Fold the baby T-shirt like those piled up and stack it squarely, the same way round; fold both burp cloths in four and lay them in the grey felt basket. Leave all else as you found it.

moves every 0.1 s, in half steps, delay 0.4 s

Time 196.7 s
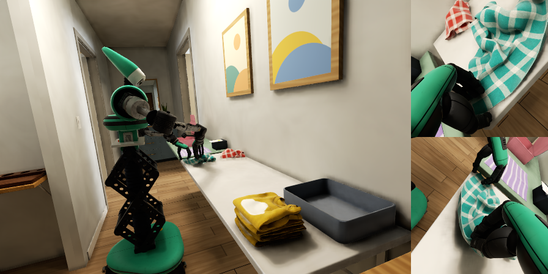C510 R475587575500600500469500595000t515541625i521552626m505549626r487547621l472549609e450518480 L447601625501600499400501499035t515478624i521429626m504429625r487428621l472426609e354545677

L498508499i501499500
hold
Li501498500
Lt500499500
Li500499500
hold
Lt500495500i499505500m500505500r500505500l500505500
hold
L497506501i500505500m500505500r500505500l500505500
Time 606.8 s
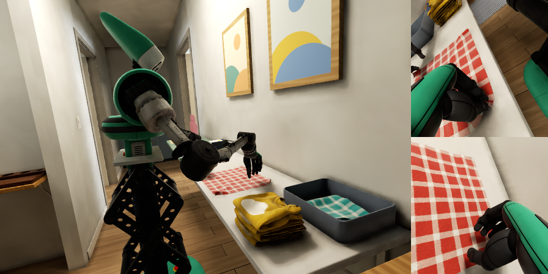C510 R547591484499600498540502592030t515524624i521569625m504569625r488570622l472572609e493543393 L485599523500600500462500593000t515459625i521447626m505451627r487453622l472451609e413524592

hold
hold
hold
hold
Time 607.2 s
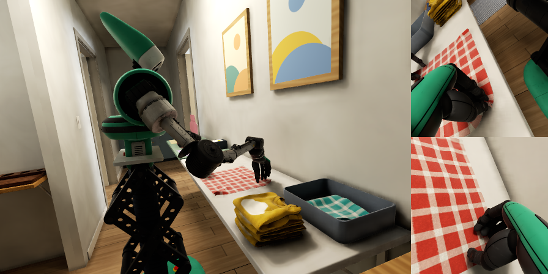C510 R557599486498600496545504589030t515524624i521569625m504569625r488570622l472572609e496544400 L485599523500600500462500593000t515459625i521447626m505451627r487453622l472451609e413524592

R503500497
R508500494
R513500492
R515500492502500501500
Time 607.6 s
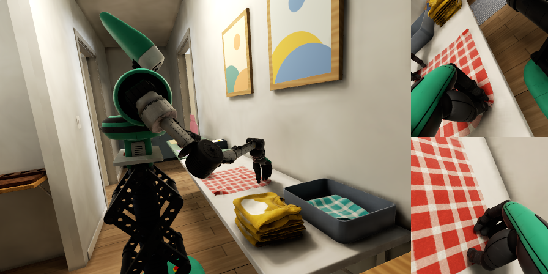C510 R557599485499600496545504589030t515524624i521569625m504569625r488570622l472572609e496544400 L485599523500600500462500593000t515459625i521447626m505451627r487453622l472451609e413524592

R518502491
R518500491
R518500491
R516500490
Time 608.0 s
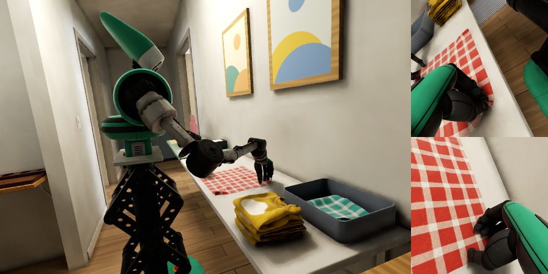C510 R559599484499600496545504589030t515524624i521569625m504569625r488570622l472572609e496544400 L485599523500600500462500593000t515459625i521447626m505451627r487453622l472451609e413524592

R516500490
R518500491
R518500491
R518500491
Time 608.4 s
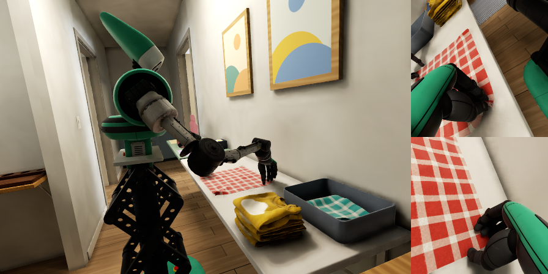C510 R563600482499600497545504589030t515524624i521569625m504569625r488570622l472572609e497543400 L485599523500600500462500593000t515459625i521447626m505451627r487453622l472451609e413524592

R513498494
R508498494
R505500497
hold
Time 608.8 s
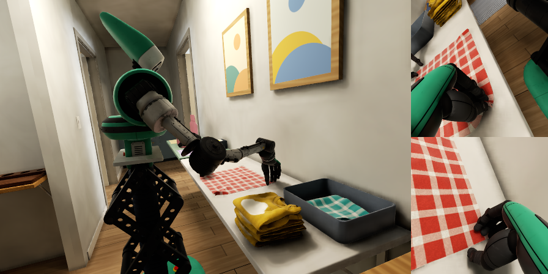C510 R567600480499600497545503589030t515524624i521569625m504569625r488570622l472572609e499542401 L485599523500600500462500593000t515459625i521447626m505451627r487453622l472451609e413524592

hold
hold
hold
R499504497
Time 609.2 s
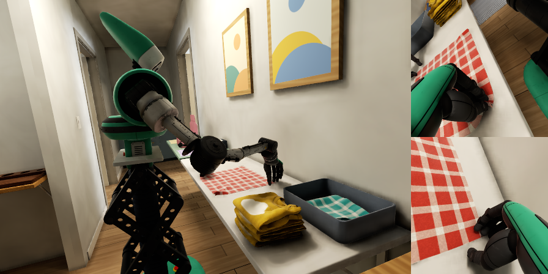C510 R569600479499600497545503589030t515524624i521569625m504569625r488570622l472572609e499542402 L485599523500600500462500593000t515459625i521447626m505451627r487453622l472451609e413524592

R499506497
R500506500
R500506500
R500508500
R500508500499500502500
R499506497m500501501
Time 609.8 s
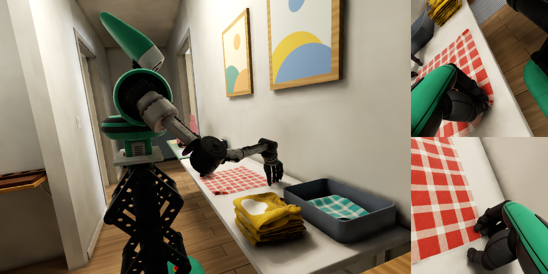C510 R568601479499600497545503589030t515524624i521569625m504569625r488570622l472572609e499542402 L485599523500600500462500593000t515459625i521447626m505451627r487453622l472451609e413524592

R499506497
Ri500502501
hold
Ri499502501
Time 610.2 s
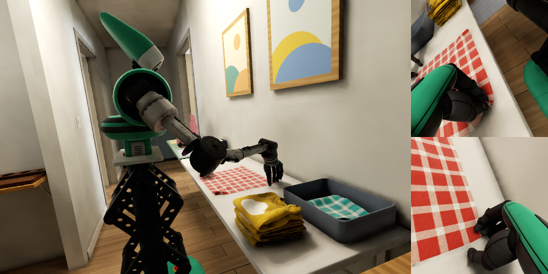C510 R569601480499600497545503589029t515524624i521568625m504569625r488570622l472572609e499542402 L485599523500600500462500593000t515459625i521447626m505451627r487453622l472451609e413524592

Rm499501501
hold
Ri500503501
R503506497m500502500
R506504496
R508504494
R508504494
R506504496i501502500m500499500
R504504495
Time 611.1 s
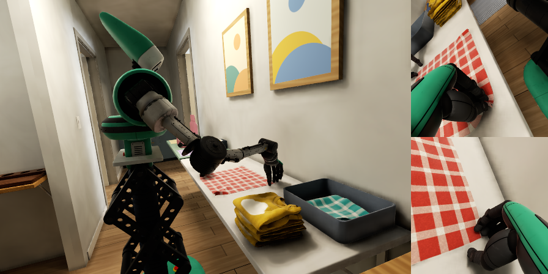C510 R569600479499600497545503589030t515524624i520569626m503569626r488570622l472572609e499542402 L485599523500600500462500593000t515459625i521447626m505451627r487453622l472451609e413524592

R503504497
hold
hold
Ri499501500
